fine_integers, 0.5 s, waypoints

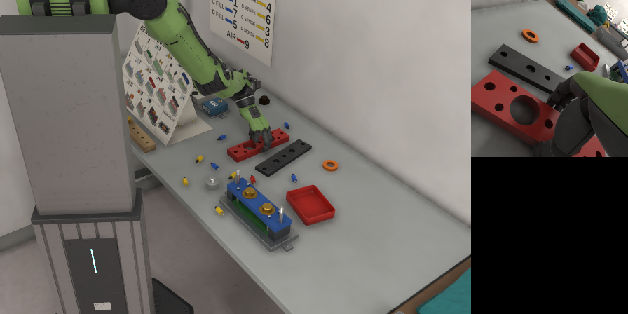R 326 -488 19, 0 0 -100, -85 -52 0, 52, tips 15 13 125, 24 80 125, 6 80 125, -10 40 59. Base. Camera -1160 -274 1085, 80 -7 -60, -8 -100 2
32634,-48837,1916,27363,-15396,-7,5168,1478,1326,12453,2362,7990,12535,605,7997,12507,-988,4046,5946,0,0,0

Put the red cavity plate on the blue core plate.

32849,-48941,6881,27192,-14764,-185,3845,1606,3027,12202,2262,7078,12450,624,7076,12337,-992,4248,5620,0,0,0
